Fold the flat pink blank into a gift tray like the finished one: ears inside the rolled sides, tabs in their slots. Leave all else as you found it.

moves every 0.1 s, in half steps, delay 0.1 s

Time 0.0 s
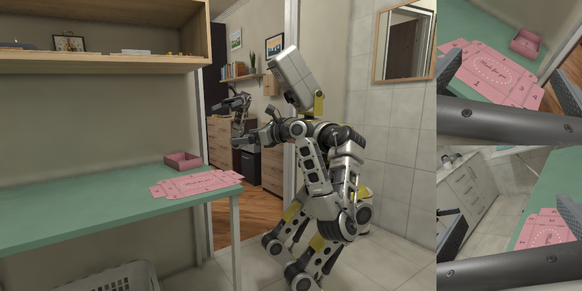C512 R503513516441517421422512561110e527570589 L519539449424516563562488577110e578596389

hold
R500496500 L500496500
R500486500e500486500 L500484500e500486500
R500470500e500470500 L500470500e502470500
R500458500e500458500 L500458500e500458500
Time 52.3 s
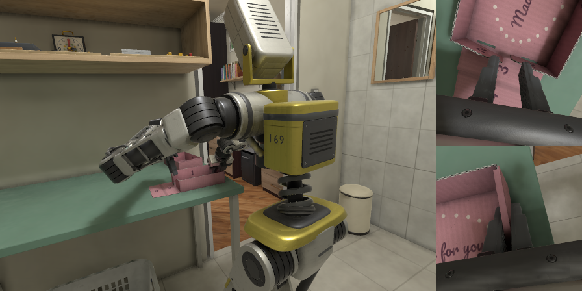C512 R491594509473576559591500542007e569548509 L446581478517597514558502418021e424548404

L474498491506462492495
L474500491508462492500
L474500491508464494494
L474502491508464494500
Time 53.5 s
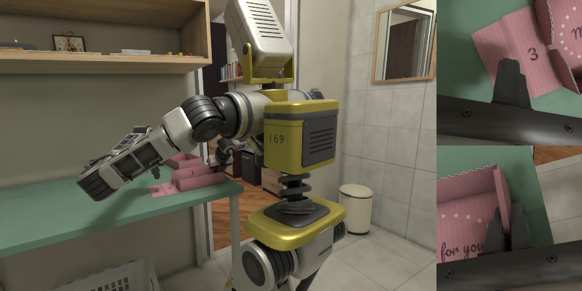C512 R491594509473576559591500542007e570548509 L429583471502592540599503488000e422550381

L472518493504462506500
L470520493504462504500
L470520491504462504500
L472518491504462504500
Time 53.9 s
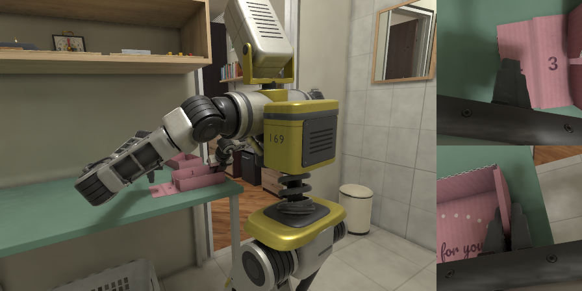C512 R491594509473576559591500542007e570548509 L423586469487590542599506516000e423552377

L474520493504464504500
L480526495504472504500
L486532497502480504500
L492538498500490502500
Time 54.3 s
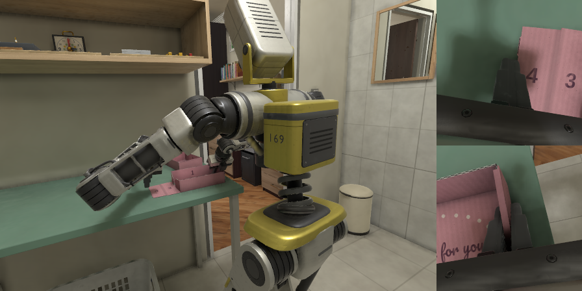C512 R490594509473576559591500542007e570548509 L419590468475588540592508539000e424554375

L498540502500496500500
L506528504
L510510508
L512506507
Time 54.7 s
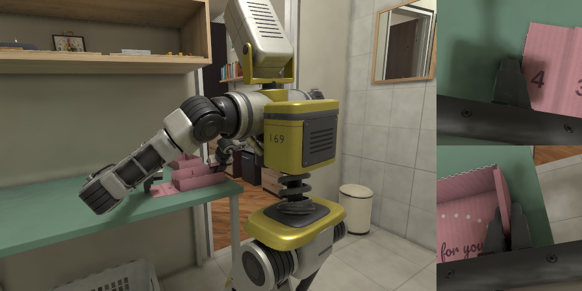C512 R490594509473576559591500542007e570548509 L418596467472587540590509542000e426556375

L514504509
L510498508
L506492506500502496500
L504486506504502490500
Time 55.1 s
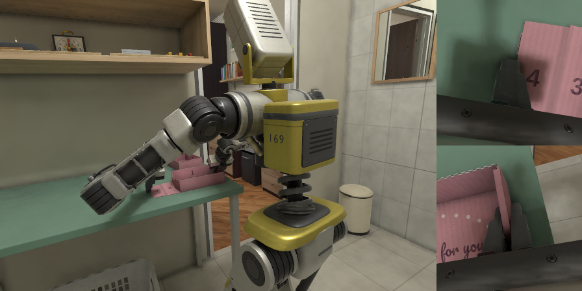C512 R490594509473576559591500542007e570548509 L420595468472588539590509542000e426557376

L506486506509502482500
L508484508511500475500
L510480508513500473500
L512480509513502471500
